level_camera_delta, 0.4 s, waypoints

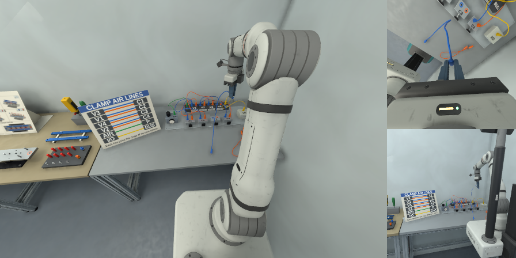R 210 409 598, 11 99 -8, 65 -1 76, 12. Base. Camera 755, 0 76 65, 100 0 0

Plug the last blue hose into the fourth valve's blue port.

R496575632535521534489 B500500500
